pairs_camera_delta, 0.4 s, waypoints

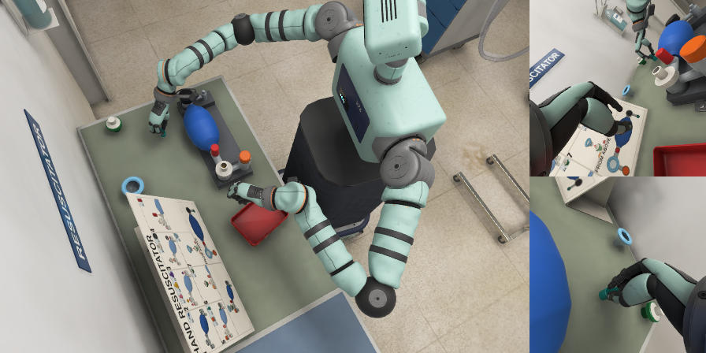R -328 -151 1231, -11 39 91, -53 75 -39, 0, tips 13 33 104, 20 48 106, 5 44 105. L -81 62 1074, -49 35 80, 83 46 31, 13, tips 13 -22 105, 13 -57 105, 6 -37 62. Base. Camera 1156, 8 -38 -92

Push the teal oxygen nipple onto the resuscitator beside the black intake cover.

R: position x=+45 y=-49 z=-38 rotation rx=-2.0 ry=-14.5 rz=-5.9 thumb thumb_x=+1 thumb_y=+8 thumb_z=-3 index index_x=-2 index_y=-7 index_z=-3 middle middle_x=+0 middle_y=-3 middle_z=-2 | L: position x=+0 y=+0 z=+0 grip=+1 thumb thumb_x=+0 thumb_y=+0 thumb_z=+0 index index_x=+0 index_y=+0 index_z=+0 middle middle_x=+0 middle_y=+0 middle_z=-1 | base forward=+0 left=+0 turn_left=+0.0
